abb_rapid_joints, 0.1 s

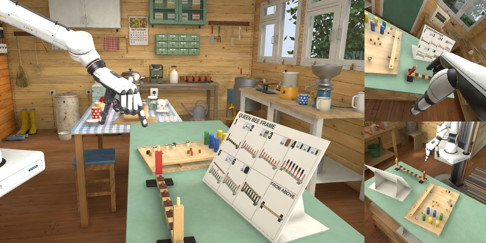R joints -30 -12 128 -42 40 41, 503 190 242, 0 0 -100, 100 0 0, 97, tips 21 -16 175, 22 143 178, 8 62 106, -14 57 94, -31 55 86. Torso joints 505. Base. Camera 884 -792 486, -17 96 -23, 98 17 1
MoveAbsJ [-29.5,-11.8,128.1,-42.0,40.0,40.9], vmax, fine, tool0;
g_MoveTo 96.9;
Set_thumb [21.4,-15.8,175.2];
Set_index [21.8,143.2,177.9];
Set_middle [8.5,61.7,106.2];
Set_ring [-13.8,56.7,94.0];
Set_little [-30.5,55.1,86.2];
Set_torso [505.0];
Set_base [0.0,0.0,0.0];

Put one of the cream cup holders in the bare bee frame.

MoveAbsJ [-29.6,-11.5,127.9,-42.2,40.2,41.1], vmax, fine, tool0;
g_MoveTo 97.2;
Set_thumb [21.2,-15.4,175.3];
Set_index [21.7,148.4,175.9];
Set_middle [8.5,61.6,106.0];
Set_ring [-13.8,56.7,93.6];
Set_little [-30.2,55.2,85.0];
Set_base [14.0,19.9,1.7];
